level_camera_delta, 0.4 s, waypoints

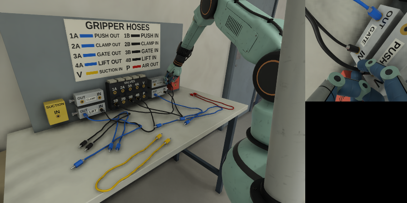R 107 292 1056, -30 89 35, -57 -46 69, 19, tips 0 28 101, 8 6 148, -12 7 148. Base. Camera 413, 0 37 93, 100 1 0

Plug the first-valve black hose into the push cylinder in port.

R502500498500500500487t500500498i497504498m511504494 B500500500
